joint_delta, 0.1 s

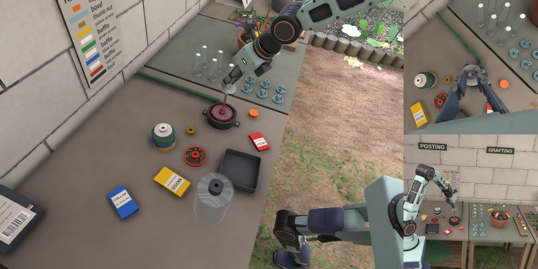R joints 45 27 15 109 -22 18 19, 528 -325 185, 40 -26 -88, -55 -84 0, 23. Torso joints 313. Base. Camera 468 301 666, 13 -62 -78, -95 -30 8

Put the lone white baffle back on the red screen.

R494503493504497492505491 B500500500
